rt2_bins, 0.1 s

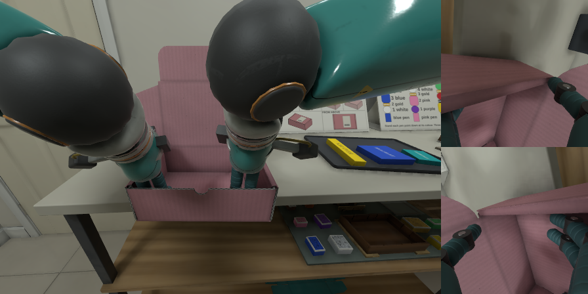R 477 -56 887, 68 -13 -73, -69 23 -69, 85, tips 0 -52 145, 12 52 146, -12 50 147. L 482 129 874, 71 11 -70, 67 23 71, 86, tips 0 52 146, 12 -53 146, -12 -50 147. Base. Head 0 25. Camera 199 0 1052, 91 0 -42, 0 -100 0

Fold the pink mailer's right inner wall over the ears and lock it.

0 129 126 128 126 126 129 86 128 128 128 128 128 128 128 128 128 128 128 128 128 128 128 52 128 128 128 128 129 129 128 128 128 128 128 128 128 128
